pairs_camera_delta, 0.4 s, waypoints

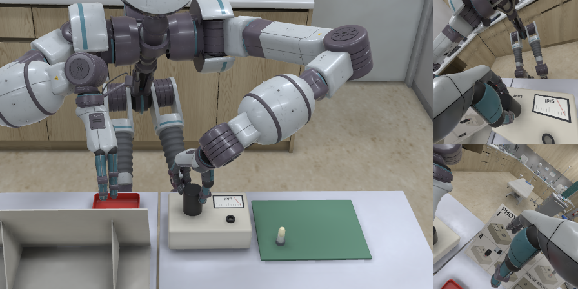R -267 70 1519, -4 81 58, 25 57 -78, 119, tips 21 -14 152, 30 130 154, 6 130 155. L -61 123 1662, -4 82 58, 69 44 -58, 45, tips 22 -24 153, 30 -89 154, 5 -89 154. Camera 1935, 5 -81 -58

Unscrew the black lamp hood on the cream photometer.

R: position x=+0 y=+0 z=+1 rotation rx=+0.0 ry=+0.0 rz=+0.1 | L: position x=-3 y=-1 z=-1 rotation rx=+2.1 ry=-40.5 rz=-27.7 grip=-15 thumb thumb_x=+1 thumb_y=-18 thumb_z=-3 index index_x=-1 index_y=+13 index_z=-3 middle middle_x=+0 middle_y=+6 middle_z=-1
